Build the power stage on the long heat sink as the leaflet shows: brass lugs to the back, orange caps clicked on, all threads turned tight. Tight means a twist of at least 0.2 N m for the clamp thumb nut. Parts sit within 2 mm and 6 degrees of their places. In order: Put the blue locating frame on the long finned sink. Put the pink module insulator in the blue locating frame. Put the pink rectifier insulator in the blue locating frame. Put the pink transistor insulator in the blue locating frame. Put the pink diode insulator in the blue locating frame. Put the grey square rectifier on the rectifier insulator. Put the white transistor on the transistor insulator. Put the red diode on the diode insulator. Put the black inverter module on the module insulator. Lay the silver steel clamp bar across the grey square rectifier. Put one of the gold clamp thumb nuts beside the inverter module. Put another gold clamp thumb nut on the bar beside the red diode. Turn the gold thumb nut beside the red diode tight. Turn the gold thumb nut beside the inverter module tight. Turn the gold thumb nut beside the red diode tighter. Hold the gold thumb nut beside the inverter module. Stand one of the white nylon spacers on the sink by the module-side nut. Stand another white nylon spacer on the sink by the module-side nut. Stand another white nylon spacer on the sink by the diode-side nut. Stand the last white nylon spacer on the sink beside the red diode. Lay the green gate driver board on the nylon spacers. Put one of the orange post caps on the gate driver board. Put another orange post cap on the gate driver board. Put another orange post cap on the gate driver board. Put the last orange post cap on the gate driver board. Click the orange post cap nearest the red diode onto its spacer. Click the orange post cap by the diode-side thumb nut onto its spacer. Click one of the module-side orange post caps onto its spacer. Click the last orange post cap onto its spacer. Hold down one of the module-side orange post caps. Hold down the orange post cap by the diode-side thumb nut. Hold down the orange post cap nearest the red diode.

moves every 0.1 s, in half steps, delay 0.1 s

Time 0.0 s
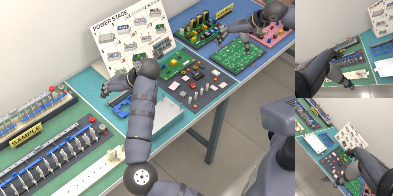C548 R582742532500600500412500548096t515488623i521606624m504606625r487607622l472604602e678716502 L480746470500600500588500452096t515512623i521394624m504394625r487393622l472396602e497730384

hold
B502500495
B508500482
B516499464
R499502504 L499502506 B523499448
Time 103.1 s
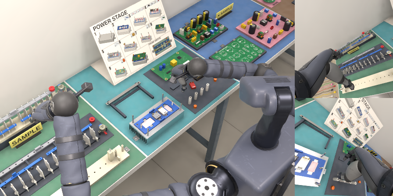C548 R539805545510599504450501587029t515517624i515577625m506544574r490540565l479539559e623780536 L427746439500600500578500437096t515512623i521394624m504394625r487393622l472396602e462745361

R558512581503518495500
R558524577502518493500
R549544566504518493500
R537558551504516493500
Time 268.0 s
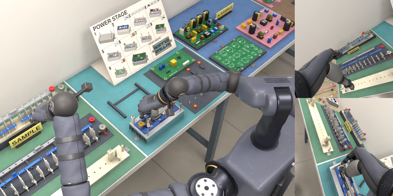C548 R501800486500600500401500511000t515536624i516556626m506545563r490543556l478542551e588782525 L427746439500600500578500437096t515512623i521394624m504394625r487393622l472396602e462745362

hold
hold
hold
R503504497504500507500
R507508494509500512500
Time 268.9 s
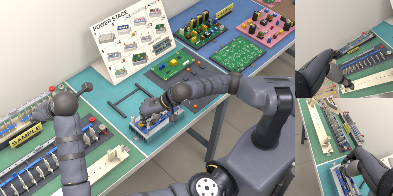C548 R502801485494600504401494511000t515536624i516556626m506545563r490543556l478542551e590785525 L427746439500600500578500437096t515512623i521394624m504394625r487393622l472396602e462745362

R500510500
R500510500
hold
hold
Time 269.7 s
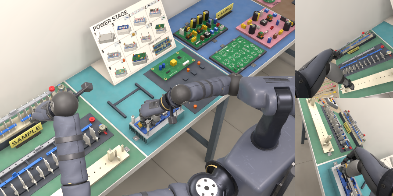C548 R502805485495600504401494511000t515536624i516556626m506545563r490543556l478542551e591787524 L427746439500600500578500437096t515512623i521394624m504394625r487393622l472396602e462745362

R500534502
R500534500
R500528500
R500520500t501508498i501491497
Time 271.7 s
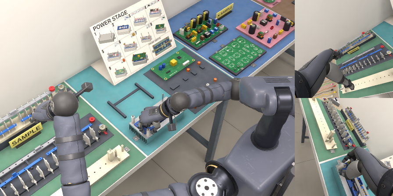C548 R502814485494600504401494511013t515527624i515567626m507544569r490541563l478540555e593791523 L427746439500600500578500437096t515512623i521394624m504394625r487393622l472396602e462745362

R502486500i500499500m500498504
R500470502m500500505r500500502l500500502
R503452505m500500502
R513444513m500501501
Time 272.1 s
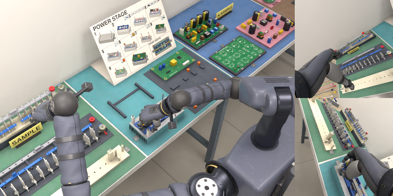C548 R502809485494600504401494511012t515527624i515566626m507543574r490540566l478540558e592789524 L427746439500600500578500437096t515512623i521394624m504394625r487393622l472396602e462745362

R536458539m500501501e534472529
R559478566500500498500l501500501
R573492579
R575498581498500499500
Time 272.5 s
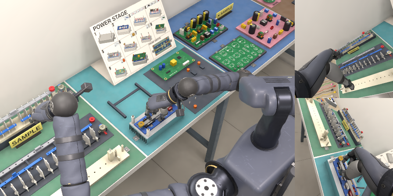C548 R513802497495600504401495511012t515527624i515566626m507544574r490540566l479540559e605785531 L427746439500600500578500437096t515512623i521394624m504394625r487393622l472396602e462745361

R573500581
R571500580499500496500
R573500579499500496500
R573500579
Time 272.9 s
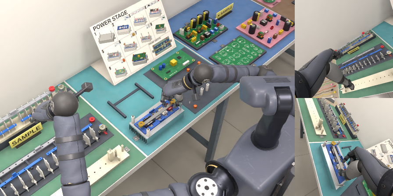C548 R528803514497600502401496511013t515527624i515566626m507544574r490540566l479540559e626783535 L427746439500600500578500437096t515512623i521394624m504394625r487393622l472396602e462745361

R573500579498500499500
R573502579497502497500
R571500582
R571502580500500498500
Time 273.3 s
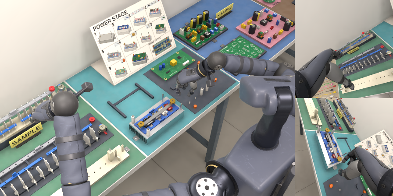C548 R544803531498600501401498512013t515527624i515566626m507544574r490540566l479540559e645778534 L427746439500600500578500437096t515512623i521394624m504394625r487393622l472396602e462745361

R573506579500500498500
R572514577497500497500
R562530569e554476485
R551546558e543488483
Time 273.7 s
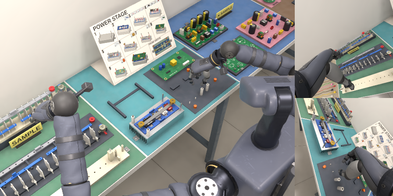C548 R559806547499600500401499511012t515527624i515566626m507544574r490540566l479540559e659773531 L427746439500600500578500437096t515512623i521394624m504394625r487393622l472396602e462745361

R537554541e529502485
R522554523e516506490
R511544510
R503530503
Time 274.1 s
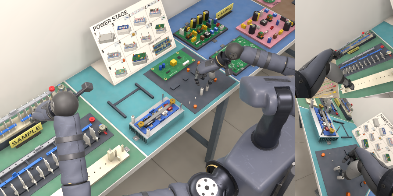C548 R564817553499600500401500511012t515527624i515566626m507544574r490540566l479540559e664774528 L427746439500600500578500437096t515512623i521394624m504394625r487393622l472396602e462745362

R500516500
hold
hold
hold
R500512500
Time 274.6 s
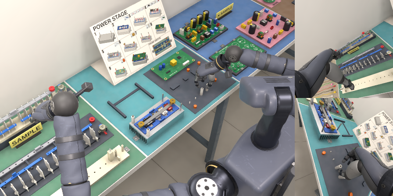C548 R564819553500600500401500511012t515527624i515566626m507544574r490540566l479540559e664775528 L427746439500600500578500437096t515512623i521394624m504394625r487393622l472396602e462745362

R498524500
R498526500
R498520500501500498500
R500514500
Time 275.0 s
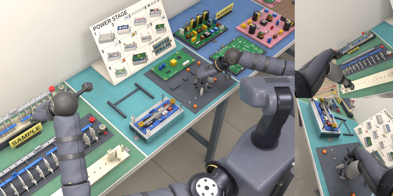C548 R564824553500600500401500511012t515527624i515566626m507544574r490540566l479540559e663776528 L427746439500600500578500437096t515512623i521394624m504394625r487393622l472396602e462745362

R500510500500500500500
hold
R500502500
hold
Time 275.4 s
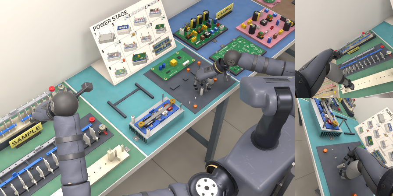C548 R564825553500600500401500511012t515527624i515566626m507544574r490540566l479540559e663777528 L427746439500600500578500437096t515512623i521394624m504394625r487393622l472396602e462745362

hold
Rt500504500i500495500
Rt500505500i500494500
Ri500494500
Rt500504500i501494500
Rt500504500i501494500
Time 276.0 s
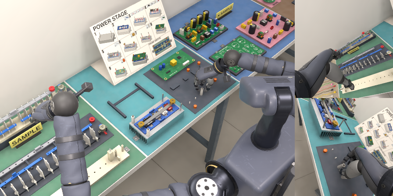C548 R564825553500600500401500511006t515531624i515561626m507544574r490540566l479540559e663777528 L427746439500600500578500437096t515512623i521394624m504394625r487393622l472396602e462745362

Rt500504500i501494500
Rt501503499i501495498
Rt501508497i501491496m500500498r500500498l500500498
Rt501514495i502486494m500500497r500500497
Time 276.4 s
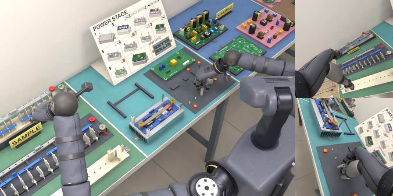C548 R564825553500600500401500511003t515533625i516557626m507544574r490540566l479540559e663777528 L427746439500600500578500437096t515512623i521394624m504394625r487393622l472396602e462745362

Rm500500497l501500497
R500498500t502514496m500500497r500500497
R500486500i502486495m500500497r500500497l501500498
R500470500t502511497i502489496m500500497l500500498
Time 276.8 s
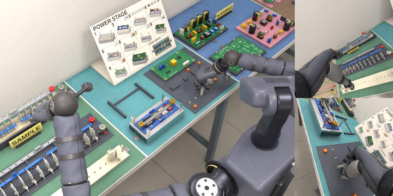C548 R564825553500600500401500511001t514534624i516556625m507544571r490540562l479540556e663776528 L427746439500600500578500437096t515512623i521394624m504394625r487393622l472396602e462745362

R500452498t501504499i501495499m500500497r500500497l500500498
R497438495t500501500i500499500m500500497l500500498
R488422484t499498502i499502502m499500506r500500506l500499505
R476414471t500501501i500500501
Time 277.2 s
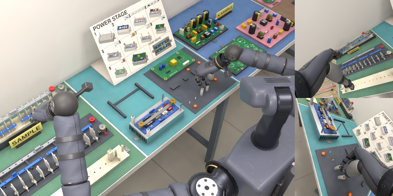C548 R563814552500600500401500511000t515538623i517551624m507544567r490540559l479540554e662773529 L427746439500600500578500437096t515512623i521394624m504394625r487393622l472396602e462745362

R462424452t500503501
R450442438t500505500m500500502
R453468441t500501500
R476490469t501506498i501493498m500500499r500500499l500500499
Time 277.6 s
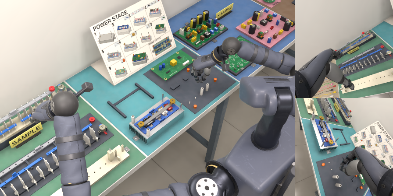C548 R555799542500600500401500511000t515540625i517552626m506544574r490540566l479539560e654773533 L427746439500600500578500437096t515512623i521394624m504394625r487393622l472396602e462745362

R494500491t501505498i501494498m500500497r500500497l500500498
Rt501506498i501492498l501500497
Rt501505498i501495498m500500497r500500497
Rt500505499i500498500r500501498l500501499
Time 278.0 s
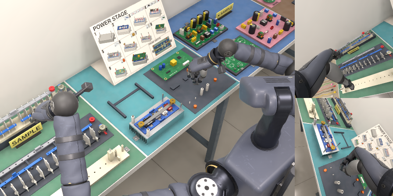C548 R553799539500600500401500511000t515539625i517550625m506544571r490540564l479539557e653774533 L427746439500600500578500437096t515512623i521394624m504394625r487393622l472396602e462745362

Rt500507499i500496499l500501499
Rt500506499m500500499r500501499l500501499
Rm500500499
Rt501505498i501496499
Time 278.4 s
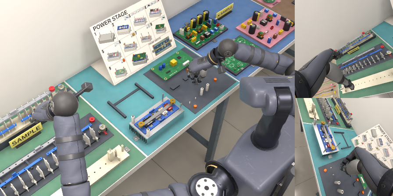C548 R553799539500600500401500511000t514540625i517551626m506544570r490541562l479540556e653774533 L427746439500600500578500437096t515512623i521394624m504394625r487393622l472396602e462745362

hold
Rt501504498
hold
Rm500500499r500500499
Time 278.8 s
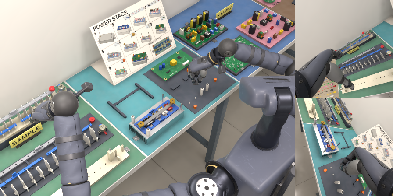C548 R553799539500600500401500511000t515540624i517552626m506544569r490541562l479540556e653774533 L427746439500600500578500437096t515512623i521394624m504394625r487393622l472396602e462745362

Rl500500499
hold
R500498500
R503490503t500501499i500501500m500500501r500500501l500500501
R509484512t500493500i499509501m500500504r500500502l500500502
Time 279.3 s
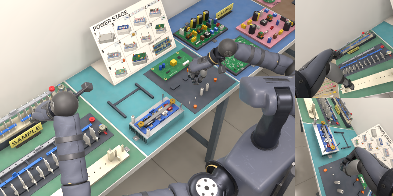C548 R553798540500600500401500511000t515540624i517551626m506544568r490541561l478540555e653774533 L427746439500600500578500437096t515512623i521394624m504394625r487393622l472396602e462745362

R521484528t500487500i498516500m500500506
R533492542t500488500i498517501r500500502l500500502
R540518548i499511499r500500502
R541546550l500500502
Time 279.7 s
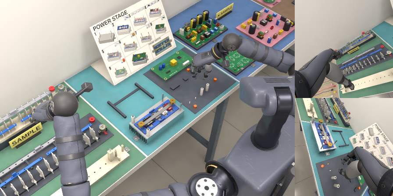C548 R559797547500600500401500511013t514527624i515566626m506544574r491541564l478540557e658772532 L427746439500600500578500437096t515512623i521394624m504394625r487393622l472396602e462745362

R530566538r499500502
R516574523t501500500
R506570509l501499501
R503558503t500501500
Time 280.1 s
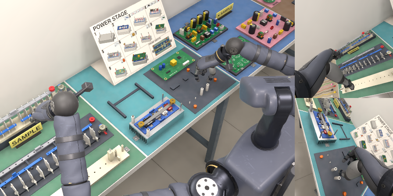C548 R563812553500600500401500511014t515526624i515567626m506544574r490541565l478540559e662774529 L427746439500600500578500437096t515512623i521394624m504394625r487393622l472396602e462745362

R502542500
R500528500
R500516500
hold
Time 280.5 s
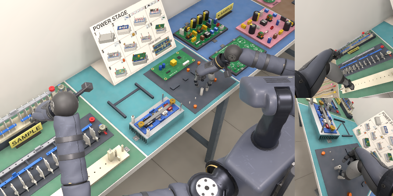C548 R564819553500600500401500511014t515527624i515567626m506544574r490541566l479539560e663776528 L427746439500600500578500437096t515512623i521394624m504394625r487393622l472396602e462745362

hold
hold
R502510500
R502522500
R502526500
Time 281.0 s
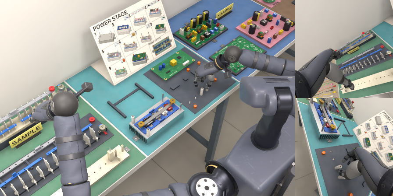C548 R564820553500600500401500511014t515527624i515567626m506544574r490541566l479539560e663776528 L427746439500600500578500437096t515512623i521394624m504394625r487393622l472396602e462745362

R500520500
R500516500
R500512500
hold
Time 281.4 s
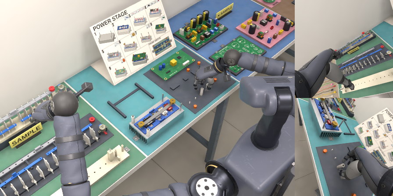C548 R564825553500600500401500511014t515527624i515567626m506544574r490541566l479539560e663778527 L427746439500600500578500437096t515512623i521394624m504394625r487393622l472396602e462745362

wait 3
Rt500503501i500495500
Rt500504501i500494500
Rt500505500i500494500
Rt500506500i500494500
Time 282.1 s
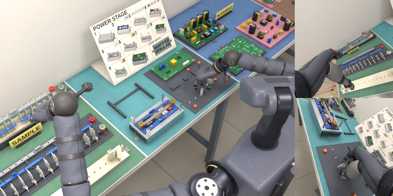C548 R564825553500600500401500511009t515530625i516563626m506544574r490541566l479539560e663778527 L427746439500600500578500437096t515512623i521394624m504394625r487393622l472396602e462745362

Rt500506500i500494500
Rt500505500i501494500
Ri501496499
Rt501508497i502491496m500500498r500500499l500500499
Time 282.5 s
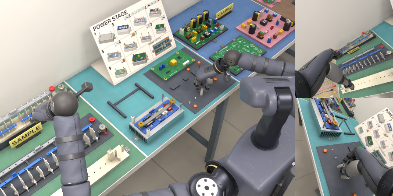C548 R564825553500600500401500511003t515534625i516559627m506544574r490541566l479539560e663778527 L427746439500600500578500437096t515512623i521394624m504394625r487393622l472396602e462745362

Rt501514495i502486494m500500497r500500497l500500497
Rt502516494i502485494m500500497l501500497
R500498498i502485495m500500497r500500497
R500486498m500500497r500500497l501501498
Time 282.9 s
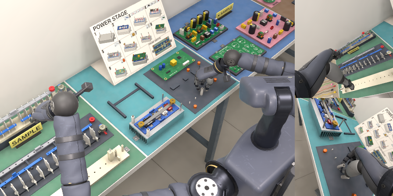C548 R564825553500600500401500511000t514535624i516557625m506544572r490540563l479539557e663778527 L427746439500600500578500437096t515512623i521394624m504394625r487393622l472396602e462745362

R500472500m500500497l501500498
R500454500m500500497r500500497l500500498
R497438495t504514495m500500497r500501497l500500498
R488420484
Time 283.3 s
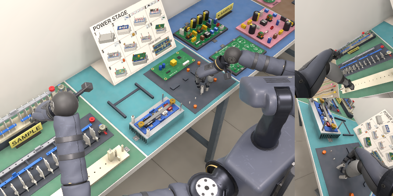C548 R564819553500600500401500511000t514535624i516557626m506544568r490540560l479539555e663776528 L427746439500600500578500437096t515512623i521394624m504394625r487393622l472396602e462745362

R478412470m500500497r500501497l500501498
R464424451500498500500e467490518
R450442438e456496521
R441466428t503515495m500501497r500501499l500501499
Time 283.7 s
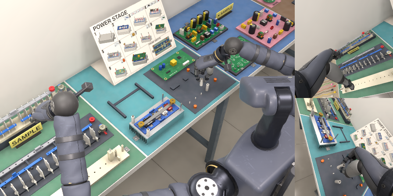C548 R558801545500600500401500511001t514535624i516557626m506544565r490541557l478540552e656773532 L427746439500600500578500437096t515512623i521394624m504394625r487393622l472396602e462745362

R438484422
R440496422
R443500427
R452500439
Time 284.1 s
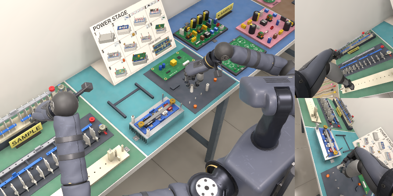C548 R545798529500600500401500511001t514535624i516557626m506546562r490542556l478541551e642777535 L427746439500600500578500437096t515512623i521394624m504394625r487393622l472396602e462745362

R462502452
R476508467
R487512480
R494510493
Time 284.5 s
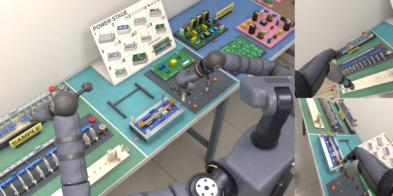C548 R538799520500600500401500511001t514535624i516557626m506546562r490542556l478541551e635779536 L427746439500600500578500437096t515512623i521394624m504394625r487393622l472396602e462745362

hold
R500500500
hold
R502500500500500502500
R500506500499500506500
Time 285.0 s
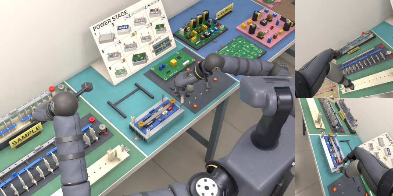C548 R537800520500600500401500511001t514535624i516557626m506546562r490542556l478541551e634780535 L427746439500600500578500437096t515512623i521394624m504394625r487393622l472396602e462745362

R500508500500500510500
R502506500
R502502500
R500504500t504515495r500501499
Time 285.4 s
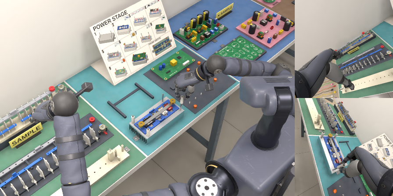C548 R537801520495600501401495511001t514535624i516557626m506546562r490542556l478541551e637781535 L427746439500600500578500437096t515512623i521394624m504394625r487393622l472396602e462745362

R500508500
R500510500
R500510500
hold
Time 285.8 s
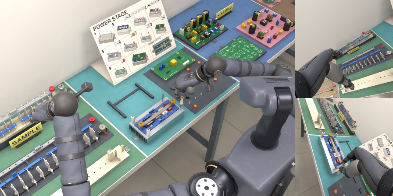C548 R537803520495600501401495511001t515535624i516557626m506546562r490543556l478541551e638782534 L427746439500600500578500437096t515512623i521394624m504394625r487393622l472396602e462745362

hold
hold
R500510500
R500522500
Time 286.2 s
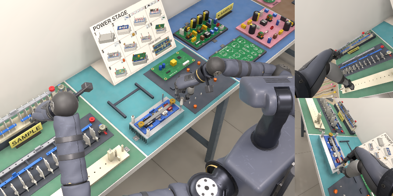C548 R537804519495600501401495511001t515535624i516557626m506546562r490543556l478541551e638782534 L427746439500600500578500437096t515512623i521394624m504394625r487393622l472396602e462745362

R502532500
R500536500
R500534500
R500528500
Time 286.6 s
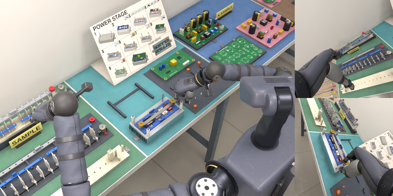C548 R537810520495600500401495511001t515535624i516557626m506546562r490543556l478541551e639784533 L427746439500600500578500437096t515512623i521394624m504394625r487393622l472396602e462745362

R502520500
R502516500
R500508500
hold
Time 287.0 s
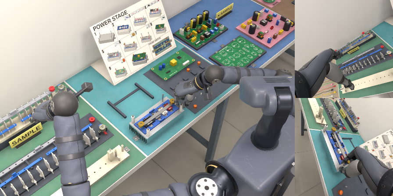C548 R537814520495600501401495511001t515535624i516557626m506546562r490543556l478541551e640786532 L427746439500600500578500437096t515512623i521394624m504394625r487393622l472396602e462745362

hold
Rt503512496i502489496
Rt501504499i501496499
Rt500499500i500501500
Rt500498500i500502500
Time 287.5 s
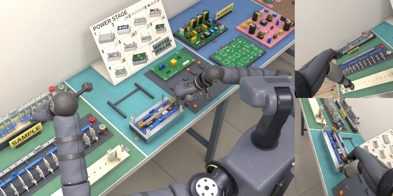C548 R537814520495600501401495511002t515534624i516557626m506546562r490543556l478541551e640786532 L427746439500600500578500437096t515512623i521394624m504394625r487393622l472396602e462745362

Rt500497500i499503500
Rt500496500i499504500
Rt500494500i499508499m500499505r500498504l500499501
Rt500496500i499506499m500498507l501498505
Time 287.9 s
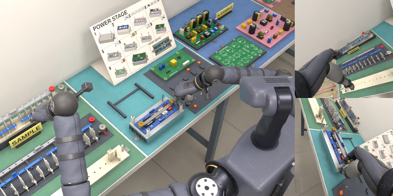C548 R537814520495600501401495511008t515530624i515561626m506545562r490543556l478541551e640786532 L427746439500600500578500437096t515512623i521394624m504394625r487393622l472396602e462745362

Rt500498500m500497506r500498507l500499504
Ri500501500m500499505l500499503
R500498500m500500505r500500504l500500502
R500486500m500501504r500500502
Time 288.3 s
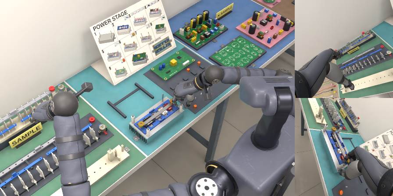C548 R537814520495600501401495511012t515527624i515566625m506543570r490540562l478540555e640786532 L427746439500600500578500437096t515512623i521394624m504394625r487393622l472396602e462745362

R500472500m500500502r500500502l501500502
R502454501m500501502r500500502
R509446510l500500502
R529456536l500500502
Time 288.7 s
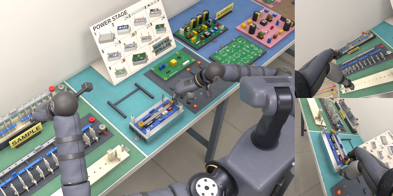C548 R537809520495600500401495511013t515527624i515566625m506543573r490540565l479539558e639784533 L427746439500600500578500437096t515512623i521394624m504394625r487393622l472396602e462745362

R552478562500500498500
R564490577499500496500e573464495
R566498579
R566500577500502498500
